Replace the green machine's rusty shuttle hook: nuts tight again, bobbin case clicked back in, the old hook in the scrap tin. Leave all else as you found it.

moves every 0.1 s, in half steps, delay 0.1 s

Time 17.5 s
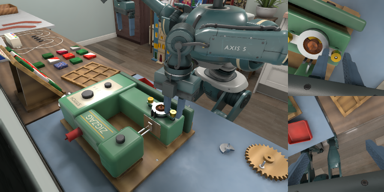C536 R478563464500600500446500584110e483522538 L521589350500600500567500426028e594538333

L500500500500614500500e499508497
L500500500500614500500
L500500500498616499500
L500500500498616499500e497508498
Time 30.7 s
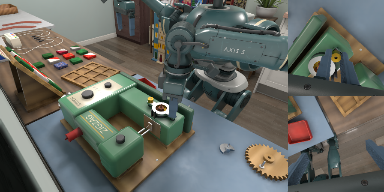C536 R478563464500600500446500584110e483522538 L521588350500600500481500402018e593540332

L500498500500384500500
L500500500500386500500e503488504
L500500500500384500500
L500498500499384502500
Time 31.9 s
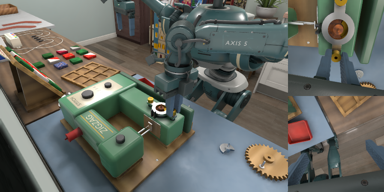C536 R478563464500600500446500584110e483522538 L521588350500600500571500570018e594532335

hold
hold
L502486501500506500500e503490504
L505470503500516500500e506486506
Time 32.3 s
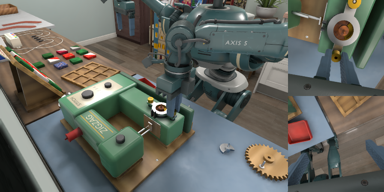C536 R478563464500600500446500584110e483522538 L521588350500600500567500574018e594532335

L522458510500544500500e520492502
L547460519501574498500e539502496
L575474530501594498500e559514492
L593488538501602498500e575526489
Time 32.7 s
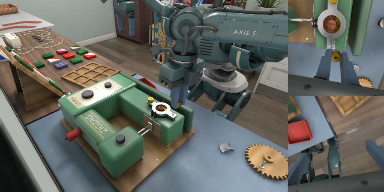C536 R478563464500600500446500584110e483522538 L527580353500600500590500543018e602532335

L602498543500604500500e580534492
L600504542501604498500
L592522537501606498500
L575540530501608498500
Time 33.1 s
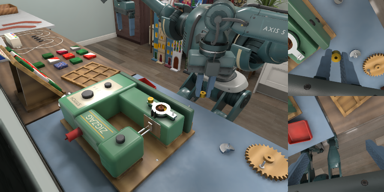C536 R478563464500600500446500584110e483522538 L548580362499600500595501470018e618540334

L557562525499610497500
L540576518499608497500
L530590512501608498500e530540503
L520596509501608498500e527534501
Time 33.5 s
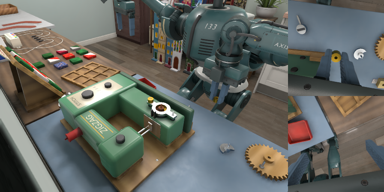C536 R478563464500600500446500584110e483522538 L559593366500600500547500411018e626550334

L512596507500600500500e515528502
L505588503500588500500
L503566499500564500500
L501546498500540500500
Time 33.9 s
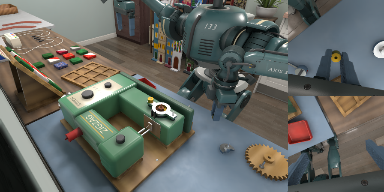C536 R478563464500600500446500584110e483522538 L561613367500600500480500402018e628555334

L500530500500518500500
L500522500500506500500
hold
L498506499
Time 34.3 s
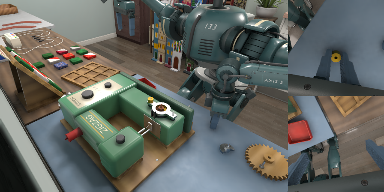C536 R478563464500600500446500584110e483522538 L561618367500600500468500405018e627556334

hold
hold
L498506499500500500513
hold
hold
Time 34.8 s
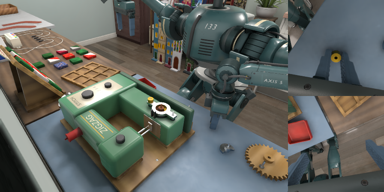C536 R478563464500600500446500584110e483522538 L561619367501600500468500405023e627556333

L500502500
L499492497
L499474497
L500450500500514500500
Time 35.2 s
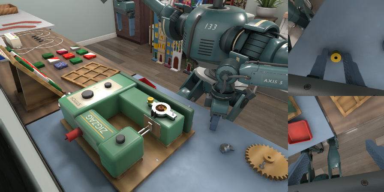C536 R478563464500600500446500584110e483522538 L561617367500600500468500405031e627556334

L501430503500542500500
L496414503500570500500
L490404501500588500500
L482404499500598500500
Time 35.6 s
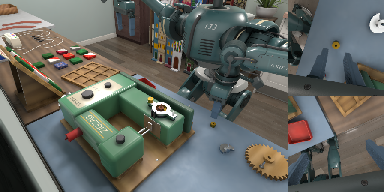C536 R478563464500600500446500584110e483522538 L560600367500600500431500428031e627552334

L473410499500600500500e464454498
L459420500500602500500e451448498
L445432499500602500500e439450498
L429452500499602497500e426454498
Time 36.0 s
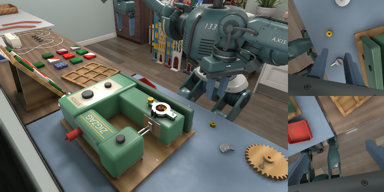C536 R478563464500600500446500584110e483522538 L552583367500600500400500492031e617542333

L413474500500598500500
L400490499500594500500
L394498498500592500500
L393502500500592500500e403490510
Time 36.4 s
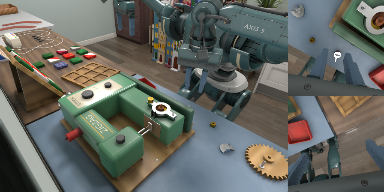C536 R478563464500600500446500584110e483522538 L533579367501600500418501557031e598536333

L393502500499590502500e409492516
L398504498499588502500e413496520
L405508498501586503500e419504522
L423516498501576503500
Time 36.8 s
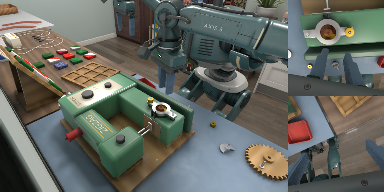C536 R478563464500600500446500584110e483522538 L511579366501600500468500595031e579536337

L451524498499560502500
L476522498499538502500
L491512500500518500500
hold
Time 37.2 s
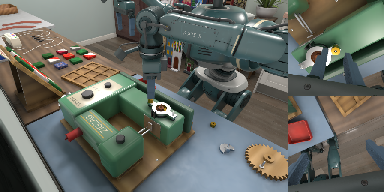C536 R478563464500600500446500584110e483522538 L504583366500600500498500600031e573538338

hold
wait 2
L503514499
L504528497
L504530497
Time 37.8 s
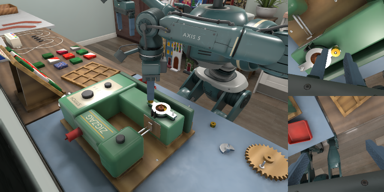C536 R478563464500600500446500584110e483522538 L505586366500600500499500600031e573540338

L500520500
L499512502
L500508500
hold
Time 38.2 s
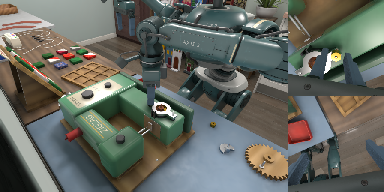C536 R478563464500600500446500584110e483522538 L505589366500600500499500600031e573541337

hold
L500500500500500500469
hold
hold
hold
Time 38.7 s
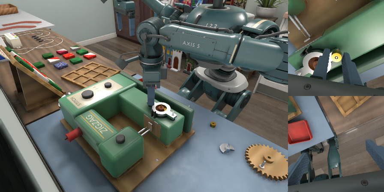C536 R478563464500600500446500584110e483522538 L505589366500600500499500600018e573541337

hold
hold
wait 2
L500500500500454500500e503490502
L500500500499408502500
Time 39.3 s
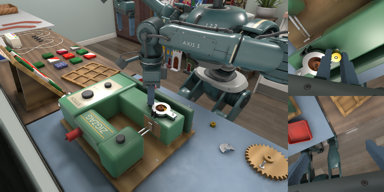C536 R478563464500600500446500584110e483522538 L505589366500600500496500600017e573541337

L500500500499386502500e505484503
L501500498500384500500
L501500498500384500500e503484504
L501500498499384502500
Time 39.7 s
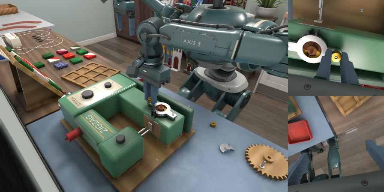C536 R478563464500600500446500584110e483522538 L505589366500600500419500558017e574538338

L501500498499384502500
L501500498500384500500e502484505
L501500498500384500500
L501500498500384500500e503480506
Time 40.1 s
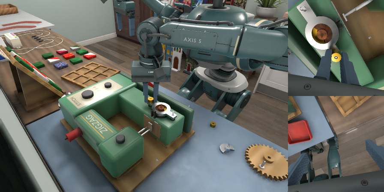C536 R478563464500600500446500584110e483522538 L505589366500600500402500479017e574535339

L501500498500384500500
L501500498500384500500
L502500497500384500500e502480508
L502500497500384500500
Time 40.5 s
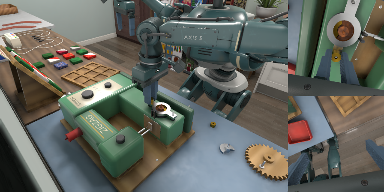C536 R478563464500600500446500584110e483522538 L505589366500600501450500414017e575531340

L501500498498384499500
L503500499498384499500e501480510
L503500499500384500500
L503500499500384500500e503476511
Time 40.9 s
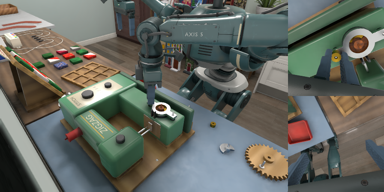C536 R478563464500600500446500584110e483522538 L505589366500600500530500405017e575528342

L503500499500384500500
L503500499500384500500e501474514
L503500499500384500500
L503500499500386500500
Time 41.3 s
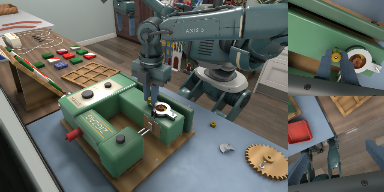C536 R478563464500600500446500584110e483522538 L505589366500600500591500459017e575523345

L503500499500386500500e500474516
L503500499500384500500e500486509
L501500498500384500500
L501500498500392500500
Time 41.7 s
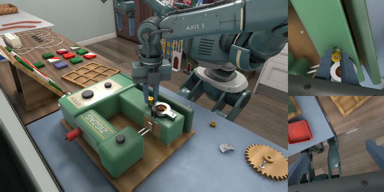C536 R478563464500600500446500584110e483522538 L505589366500600500596500529017e575520346

L501500498500430500500
L501500498500472500500
hold
hold
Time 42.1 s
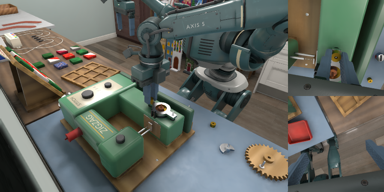C536 R478563464500600500446500584110e483522538 L505589366500600500575500566017e575518348

L501500498500548500510
L501500498500594500500e501520487
L501500498500614500500
L500500500500616500500
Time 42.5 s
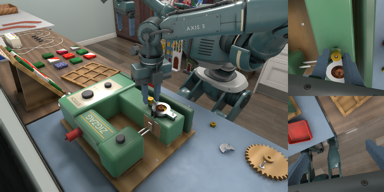C536 R478563464500600500446500584110e483522538 L505589366500600500598500519027e576521345

L499500502500616500500e498522487
L500500500500616500500
L500500500498616499500
L500500500500616500500e497520489
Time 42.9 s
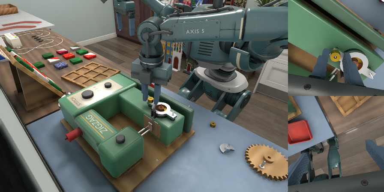C536 R478563464500600500446500584110e483522538 L505589366500600500580500440027e576527342

L499500502500616500500
L499500502500616500500
L500502500498616499500e497518494
L500500500500614500500
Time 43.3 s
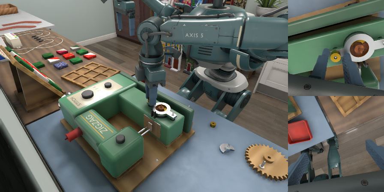C536 R478563464500600500446500584110e483522538 L505589366500600500510500400027e575531340

L502500501501616498500e498514495
L500500500501616498500
L500500500500616500500
L500500500500614500500e498514495
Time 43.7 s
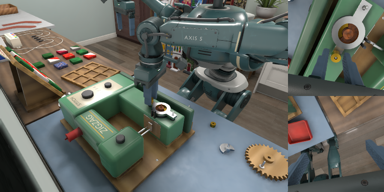C536 R478563464500600500446500584110e483522538 L505589366500600500433500426027e575534339

L500500500500616500500
L500500500500616500500
L500500500500614500500e500514496
L500500500500616500500
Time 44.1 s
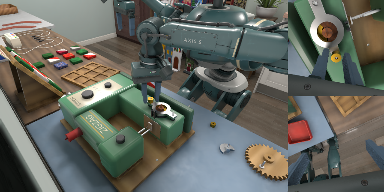C536 R478563464500600500446500584110e483522538 L505589366500600500400500499027e574538338

L500500500500616500500e499510497
L500500500500616500500
L500500500499616502500
L500500500500600500473e499510497
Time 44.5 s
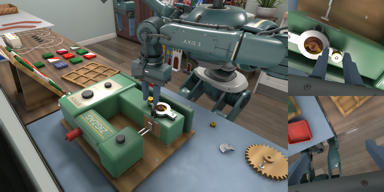C536 R478563464500600500446500584110e483522538 L505589366500600500432500573027e574541337

L500500500500524500500
L499500502500440500500
L501500498500394500500e503486504
L501500498500384500500
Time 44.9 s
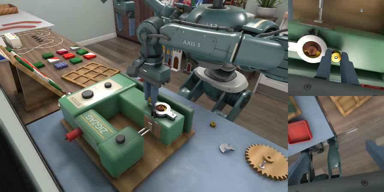C536 R478563464500600500446500584110e483522538 L505589366500600500419500558017e574540338

L501500498500384500500
L501500498500382500500e503484504
L501500498500384500500
L501500498500384500500e504480505
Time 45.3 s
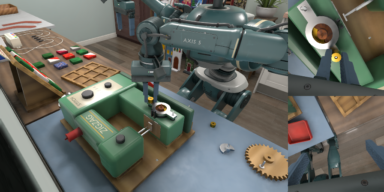C536 R478563464500600500446500584110e483522538 L505589366500600500402500479017e574537338

L501500498500384500500
L501500498500384500500
L501500498500384500500e503482506
L501500498500384500500
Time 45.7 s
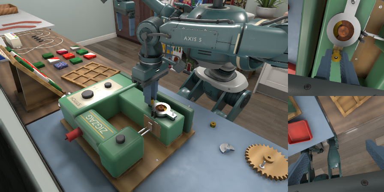C536 R478563464500600500446500584110e483522538 L505589366500600500441500419017e574535339

L501500498500384500500
L503500499500384500500e505480507
L503500499500384500500
L503500499500384500500e503476511
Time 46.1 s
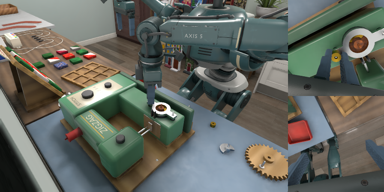C536 R478563464500600500446500584110e483522538 L505589366500600500530500405017e575530341

L503500499500384500500
L503500499500384500500
L503500499500384500500e500478512
L503500499500384500500
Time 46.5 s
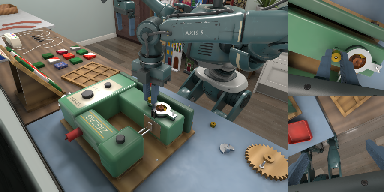C536 R478563464500600500446500584110e483522538 L505589366500600500591500458017e575525343

L503500499500384500500e501474514
L503500499500384500500
L503500499500384500500e502474517
L501500498500392500500
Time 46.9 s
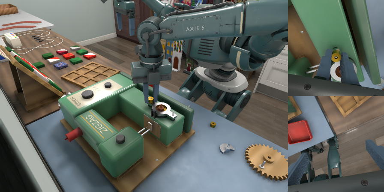C536 R478563464500600500446500584110e483522538 L505589366500600500592500539017e576520346

L501500498500432500500
L501500498500474500500
hold
hold
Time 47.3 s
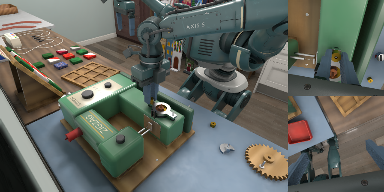C536 R478563464500600500446500584110e483522538 L505589366500600500576500565017e576519347

L501500498500546500510
L501500498500592500500e500516488
L500500500500614500500
L500500500500616500500
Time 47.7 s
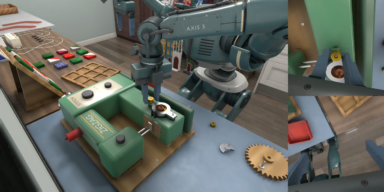C536 R478563464500600500446500584110e483522538 L505589366500600500598500519027e576522345

L502500501500616500500e498524487
L500500500500616500500
L500500500498616499500
L500500500500616500500e496518491
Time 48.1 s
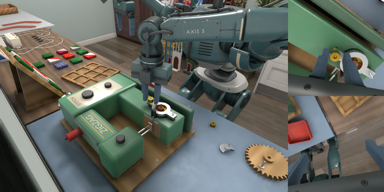C536 R478563464500600500446500584110e483522538 L505589366500600500586500449027e576525343

L500500500500616500500
L499500502500616500500
L500502500498614499500e497518494
L500500500501616498500
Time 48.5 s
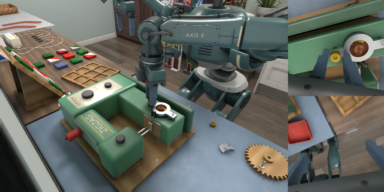C536 R478563464500600500446500584110e483522538 L505589366500600500510500400027e575531340

L500500500501616498500e496514495
L500500500500616500500
L500500500500616500500
L500500500500616500500e498514495
